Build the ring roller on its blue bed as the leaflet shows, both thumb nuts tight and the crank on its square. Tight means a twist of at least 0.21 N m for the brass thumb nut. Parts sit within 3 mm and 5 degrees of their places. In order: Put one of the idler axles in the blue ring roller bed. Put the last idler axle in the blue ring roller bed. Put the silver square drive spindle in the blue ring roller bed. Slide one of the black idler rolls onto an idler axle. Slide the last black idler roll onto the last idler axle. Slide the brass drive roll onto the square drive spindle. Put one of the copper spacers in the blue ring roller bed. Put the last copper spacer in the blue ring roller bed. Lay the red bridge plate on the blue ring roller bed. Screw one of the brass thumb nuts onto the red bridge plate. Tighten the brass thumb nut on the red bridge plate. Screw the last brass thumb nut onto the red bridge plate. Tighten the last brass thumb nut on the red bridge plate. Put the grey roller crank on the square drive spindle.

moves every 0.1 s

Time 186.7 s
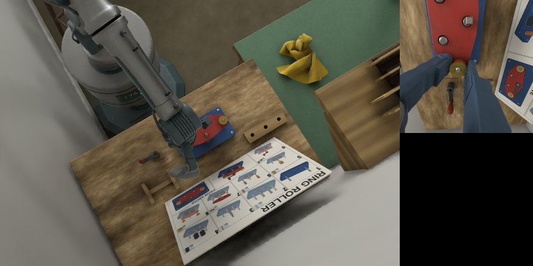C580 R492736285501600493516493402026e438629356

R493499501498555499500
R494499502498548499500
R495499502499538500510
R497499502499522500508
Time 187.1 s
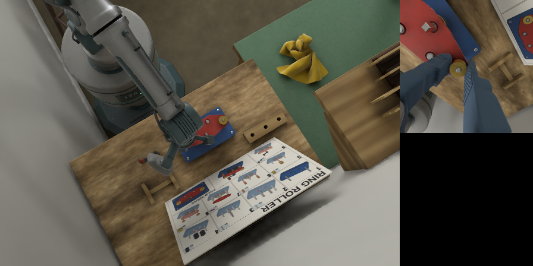C580 R490736285496600493453492412026e438629356

R499499501499508500500
hold
R500499501500497501500
R501499499500485501500
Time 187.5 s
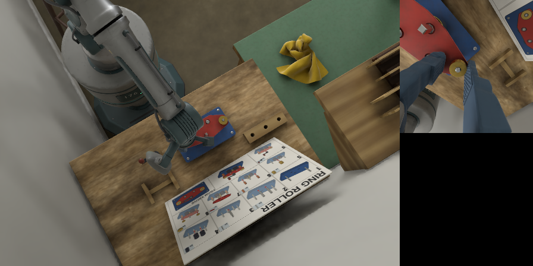C580 R489736285496600493452491413037e438629356

R503499498500471500500
R504499498500458500500
R506499500500449500500
R507499501500446500500
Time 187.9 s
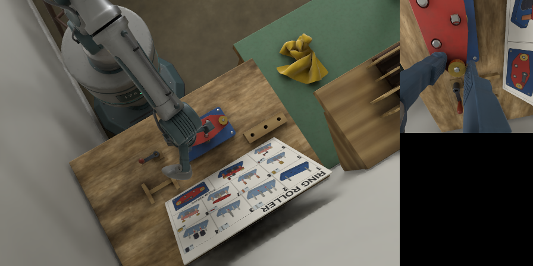C580 R492736284501600492517492402034e438629356

R507499503500446500500
R506499504500446500500
R505499508501445500500
R504499511501445500500
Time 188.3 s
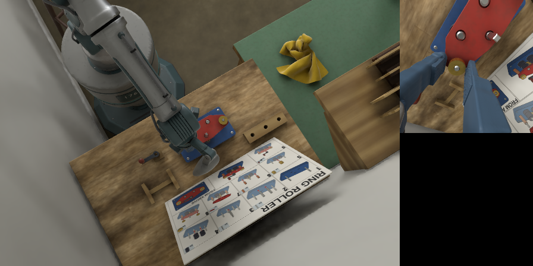C580 R495736286507600495583492445035e437629356

R504499509501446500500
R502499507500446500500
R500499508500446500500
R498499509501446500500
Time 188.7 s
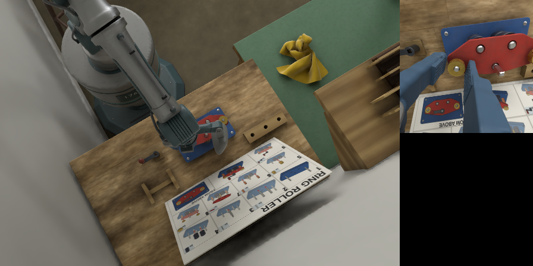C580 R495736289508600501597492522034e438629356

R496499508501446500500
R495499507501446500500
R494499507500446500500
R493499505500445501500
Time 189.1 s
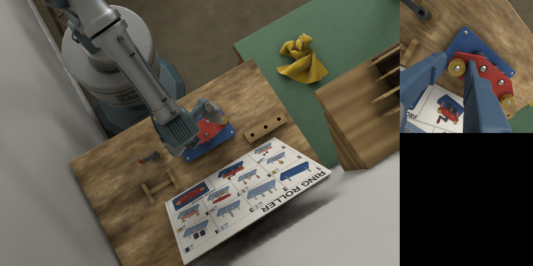C580 R493736292505600507551491585034e438629355

R492499504500445501500
R492499502501446501500
R491499500501448501500
R493499498500454500500
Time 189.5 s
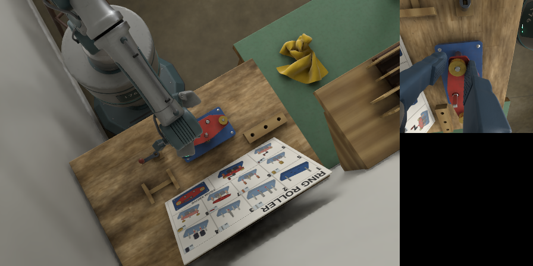C580 R490736292498600509475491597034e439630354

R495499497500463500482
R497499498500479500500
R499499499500493501500
hold
